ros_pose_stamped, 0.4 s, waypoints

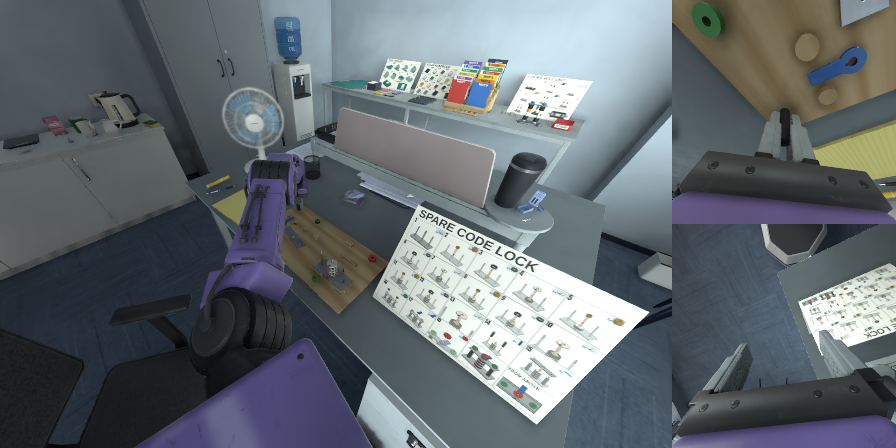R 461 -164 461, 0 0 -100, 0 100 0, 94. L 401 807 36, 13 22 -97, -86 51 0, 14. Base. Head 56 42. Camera 97 70 627, 42 62 -67, 83 -56 0
right_pose: {position: {x: 0.4611, y: -0.1642, z: 0.4614}, orientation: {x: 0.000, y: 1.000, z: 0.000, w: 0.001}}
right_gripper: {position: 0.0940}
left_pose: {position: {x: 0.4010, y: 0.8067, z: 0.0364}, orientation: {x: -0.492, y: 0.861, z: 0.064, w: 0.113}}
left_gripper: {position: 0.0141}
base: {forward: 0.0000, left: 0.0000, turn_left: 0.000}
head: {pan: 0.978, tilt: 0.731}

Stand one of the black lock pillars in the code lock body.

right_pose: {position: {x: 0.4608, y: -0.1643, z: 0.4614}, orientation: {x: 0.000, y: 1.000, z: 0.000, w: 0.001}}
left_pose: {position: {x: 0.3982, y: 0.7845, z: 0.1164}, orientation: {x: -0.400, y: 0.907, z: 0.052, w: 0.120}}
left_gripper: {position: 0.0000}
base: {forward: 0.0001, left: 0.0000, turn_left: -0.001}
head: {pan: 0.972, tilt: 0.730}
